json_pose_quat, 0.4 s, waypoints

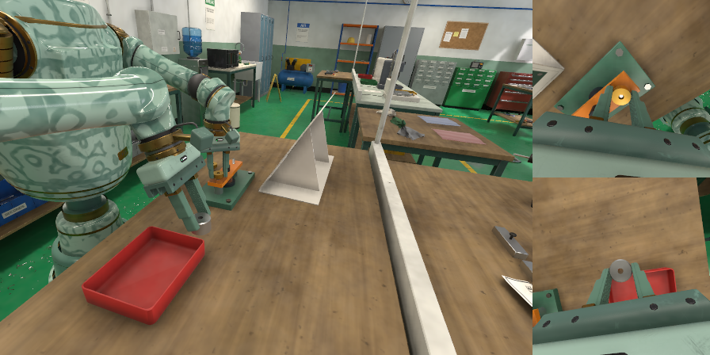R 435 -353 142, 36 -12 -92, -28 -96 1, 34. L 434 -61 85, 0 0 -100, -95 -32 0, 29. Base. Camera 523 -742 425, 6 89 -46, 100 -4 6
{"right": {"position": [0.435, -0.353, 0.142], "rotation": [0.033, 0.972, -0.136, 0.191], "gripper": 0.034}, "left": {"position": [0.434, -0.061, 0.085], "rotation": [0.001, 0.811, -0.585, -0.002], "gripper": 0.029}, "base": [0.000, 0.000, 0.000]}

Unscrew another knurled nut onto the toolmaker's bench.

{"right": {"position": [0.434, -0.353, 0.143], "gripper": 0.000}, "left": {"rotation": [0.002, 0.990, -0.138, -0.001], "gripper": 0.019}}
